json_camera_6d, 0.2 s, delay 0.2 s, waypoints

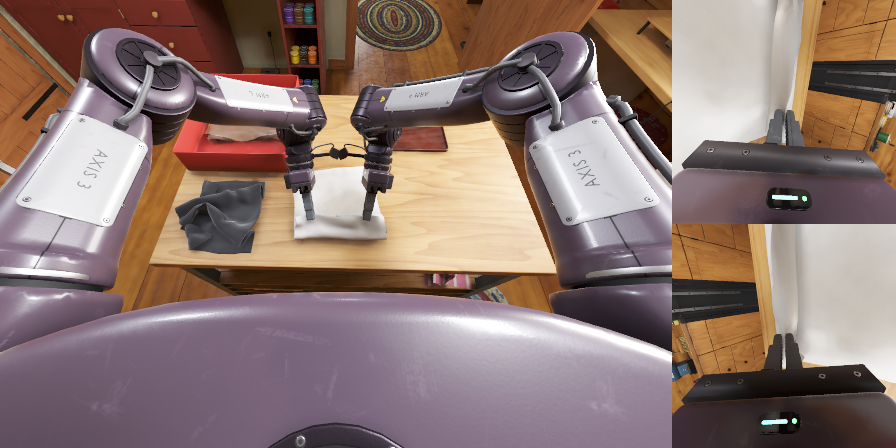R 81 -24 632, -14 93 34, 0 -34 94, 5. L -67 -25 631, 14 93 34, 0 34 -94, 5. Base. Head 0 63. Camera 603, 0 -46 -89
{"right": {"position": [0.081, -0.024, 0.632], "rotation": [-0.990, -0.133, -0.053, -0.005, -0.341, 0.940], "gripper": 0.005}, "left": {"position": [-0.067, -0.025, 0.631], "rotation": [0.990, -0.135, -0.046, 0.003, 0.343, -0.939], "gripper": 0.005}, "base": [0.000, 0.000, 0.000], "head": [-0.001, 1.100]}

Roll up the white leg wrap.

{"right": {"position": [0.080, -0.027, 0.651], "rotation": [-0.990, -0.138, -0.036, 0.006, -0.294, 0.956], "gripper": 0.005}, "left": {"position": [-0.069, -0.028, 0.651], "rotation": [0.990, -0.136, -0.039, 0.002, 0.288, -0.958], "gripper": 0.006}, "base": [0.001, -0.001, 0.000], "head": [0.013, 1.096]}
